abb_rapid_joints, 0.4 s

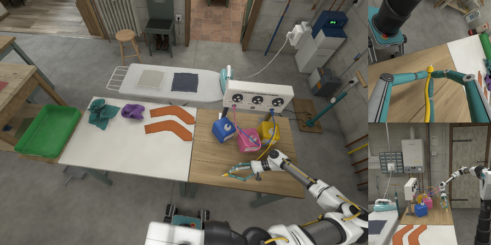R joints 66 72 -96 102 136 -57 -42, 391 -228 67, -15 78 -61, 77 48 42, 6, tips 0 -11 199, 8 5 198, -6 4 199. Torso joints 460. Base. Camera 47 0 1151, 52 8 -85, 15 -99 -1
MoveAbsJ [66.2,71.8,-96.1,101.9,136.0,-56.6,-41.6], vmax, fine, tool0;
g_MoveTo 5.9;
Set_thumb [0.0,-10.9,198.8];
Set_index [8.4,5.0,197.9];
Set_middle [-6.0,4.1,198.9];
Set_torso [459.9];
Set_base [0.0,0.0,0.0];

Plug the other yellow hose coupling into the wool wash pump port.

MoveAbsJ [68.9,85.7,-91.4,105.1,138.9,-60.5,-44.4], vmax, fine, tool0;
g_MoveTo 0.0;
Set_thumb [0.0,-8.0,197.5];
Set_index [6.6,3.8,197.2];
Set_middle [-2.1,1.1,197.1];
